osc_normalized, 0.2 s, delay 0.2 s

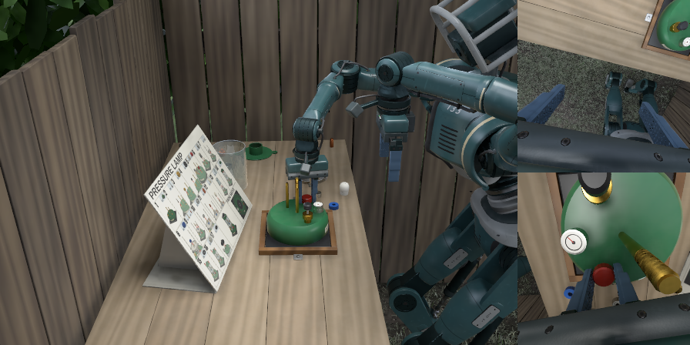R 480 -15 87, 1 -1 -100, 99 15 0, 29. L 314 273 332, 0 0 -100, 0 -100 0, 110. Base. Camera 536 1389 881, 5 -89 -45, -100 -3 -4

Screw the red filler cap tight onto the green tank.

[0.000, 0.000, 0.000, 0.009, -0.011, -0.603, 0.58, 0.000, 0.000, 0.000, 0.000, 0.000, 0.000, -1.00, 0.000, 0.000, 0.000]
